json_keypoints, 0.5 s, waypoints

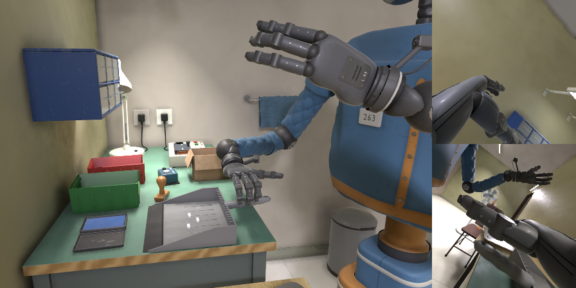R 397 -186 50, 12 54 -83, 31 78 55, 38, tips 122 29 45, 27 81 105, 6 85 111, -16 79 105. L 495 34 425, 18 -98 11, -90 -21 -38, 96, tips 17 13 122, 29 -106 124, 6 -107 125, -18 -107 121. Camera 823 418 394, -46 -86 -23, -88 47 0
{"right": {"points": [383.2, -250.3, 149.8, 388.2, -208.1, 33.9, 405.9, -163.0, 65.6], "thumb": [122.5, 28.6, 45.4], "index": [27.2, 80.8, 105.0], "middle": [5.6, 85.3, 111.2], "ring": [-15.8, 78.8, 105.2]}, "left": {"points": [473.6, 151.2, 411.3, 442.5, 21.8, 402.6, 546.9, 45.8, 447.0], "thumb": [16.8, 12.6, 122.0], "index": [29.1, -105.9, 123.5], "middle": [5.6, -106.9, 124.6], "ring": [-18.0, -107.0, 121.0]}}

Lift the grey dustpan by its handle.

{"right": {"points": [383.1, -249.5, 95.8, 387.6, -208.1, -20.4, 405.4, -162.7, 10.9], "thumb": [122.5, 28.4, 45.4], "index": [26.8, 81.3, 105.1], "middle": [5.6, 85.4, 111.7], "ring": [-15.7, 79.4, 105.6]}, "left": {"points": [473.7, 151.2, 411.2, 442.6, 21.9, 402.6, 547.0, 45.9, 447.2]}}
